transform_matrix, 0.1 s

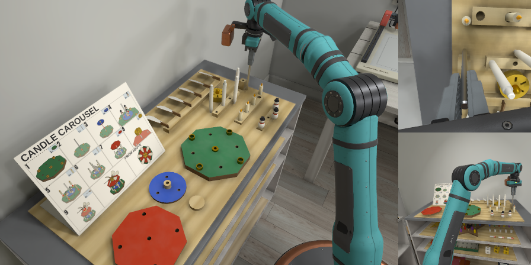R 666 -574 158, -1 0 -100, -17 98 0, 9. Base. Camera 323 521 834, 34 -63 -70, -88 -48 0
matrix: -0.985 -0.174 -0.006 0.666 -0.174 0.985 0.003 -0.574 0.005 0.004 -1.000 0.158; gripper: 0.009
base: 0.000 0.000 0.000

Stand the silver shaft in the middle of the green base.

matrix: -0.985 -0.175 -0.006 0.666 -0.175 0.985 0.004 -0.573 0.005 0.005 -1.000 0.161; gripper: 0.000
